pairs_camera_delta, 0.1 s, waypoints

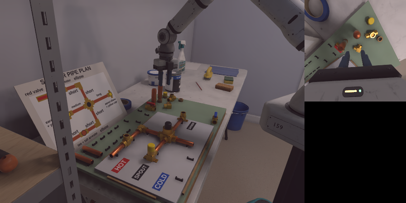R 61 -92 1054, -3 91 40, 87 -17 46, 35. Base. Camera 509, 3 -91 -40

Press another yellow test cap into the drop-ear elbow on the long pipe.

position x=+9 y=-29 z=+74 rotation rx=+0.1 ry=-1.8 rz=-0.9 | base forward=+1 left=+0 turn_left=+0.0
